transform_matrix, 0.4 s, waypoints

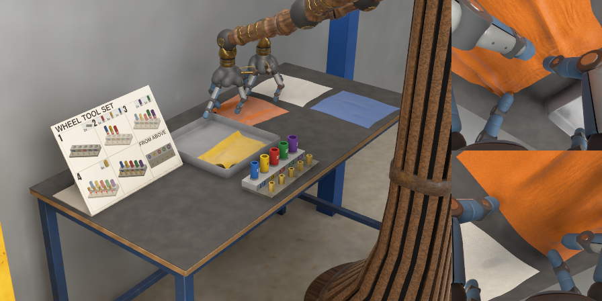R 740 -216 42, 0 0 -100, 100 5 0, 112, tips 0 -65 179, 146 0 158, 0 66 179, -146 0 158. L 772 -24 41, 0 0 -100, -100 -5 0, 72, tips 0 46 179, 145 0 158, 0 -46 179, -144 0 159. Base. Camera -778 1902 1166, 56 -69 -47, -78 -63 0
right matrix: -0.051 0.999 0.002 0.740 0.999 0.051 0.000 -0.216 0.000 0.002 -1.000 0.042; gripper: 0.112; thumb: 0.000 -0.065 0.179; index: 0.146 0.000 0.158; middle: 0.000 0.066 0.179; ring: -0.146 0.000 0.158
left matrix: 0.046 -0.999 -0.003 0.772 -0.999 -0.046 0.002 -0.024 -0.002 0.003 -1.000 0.041; gripper: 0.072; thumb: 0.000 0.046 0.179; index: 0.145 0.000 0.158; middle: 0.000 -0.046 0.179; ring: -0.144 0.000 0.159
base: 0.000 0.000 0.000

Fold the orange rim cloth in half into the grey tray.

right matrix: -0.052 0.999 0.003 0.740 0.999 0.052 0.000 -0.216 0.000 0.003 -1.000 0.017; thumb: 0.000 -0.065 0.178
left matrix: 0.046 -0.999 -0.003 0.772 -0.999 -0.046 0.000 -0.025 0.000 0.003 -1.000 0.017; gripper: 0.073; index: 0.146 0.000 0.158; ring: -0.146 0.000 0.157
